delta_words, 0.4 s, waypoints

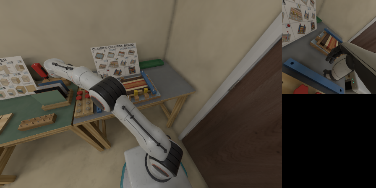R -307 514 528, 13 99 4, 94 -14 32, 38, tips 21 36 176, 33 96 178, 9 96 178, -14 57 94, -30 55 85. Base. Head -19 47. Camera 595, 0 73 68, 100 0 0

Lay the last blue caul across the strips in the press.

R left 33 down 16 near 9 tipaway 0 close 1t500499500i500500500r500500500l500500500 B500500500
